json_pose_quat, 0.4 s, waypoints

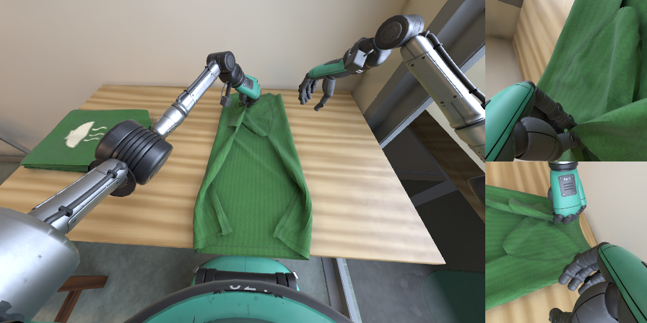R 590 -181 947, -1 -1 -100, 70 71 -1, 31, tips 15 24 124, 21 70 125, 4 70 125, -13 70 122, -28 73 109. L 717 19 850, 47 16 -87, -8 99 14, 0, tips 17 -40 125, 22 -54 127, 4 -45 125, -13 -47 122, -28 -49 109. Base. Head 3 46. Camera 148 4 1252, 57 4 -82, 5 -100 -1
{"right": {"position": [0.590, -0.181, 0.947], "rotation": [0.002, -0.381, -0.925, 0.005], "gripper": 0.031, "thumb": [0.015, 0.024, 0.124], "index": [0.021, 0.070, 0.125], "middle": [0.004, 0.070, 0.125], "ring": [-0.013, 0.070, 0.122], "little": [-0.028, 0.073, 0.109]}, "left": {"position": [0.717, 0.019, 0.850], "rotation": [0.245, -0.020, 0.966, 0.080], "gripper": 0.000, "thumb": [0.017, -0.040, 0.125], "index": [0.022, -0.054, 0.127], "middle": [0.004, -0.045, 0.125], "ring": [-0.013, -0.047, 0.122], "little": [-0.028, -0.049, 0.109]}, "base": [0.000, 0.000, 0.000], "head": [0.051, 0.798]}

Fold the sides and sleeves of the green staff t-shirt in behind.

{"right": {"position": [0.590, -0.181, 0.946], "thumb": [0.015, 0.023, 0.125], "index": [0.021, 0.070, 0.126]}, "left": {"position": [0.718, 0.018, 0.847], "rotation": [0.241, -0.023, 0.967, 0.078], "thumb": [0.021, -0.084, 0.099], "index": [0.018, -0.027, 0.113], "middle": [0.006, -0.035, 0.118], "little": [-0.028, -0.050, 0.109]}}
